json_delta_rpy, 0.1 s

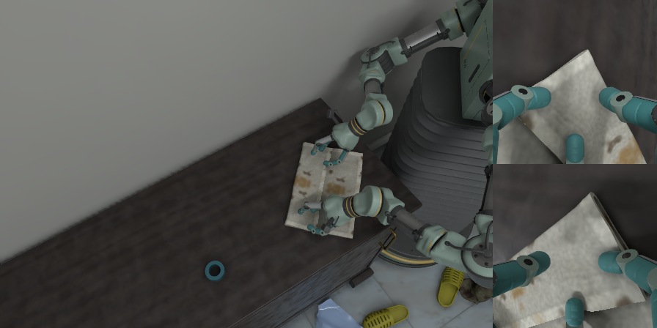R 472 205 849, 59 26 -76, -70 -31 -65, 50, tips 0 -33 146, 28 16 147, -29 16 147. L 473 441 851, 70 2 -72, 72 2 70, 50, tips 0 33 147, 29 -16 147, -29 -17 146. Camera 462 896 1908, 20 -48 -85, -96 -26 -9

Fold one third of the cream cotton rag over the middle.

{"right": {"position": {"x": 0.0, "y": -0.1, "z": 6.1}, "grip": 0.36}, "left": {"position": {"x": -0.4, "y": 0.2, "z": 6.1}, "grip": 0.36}}
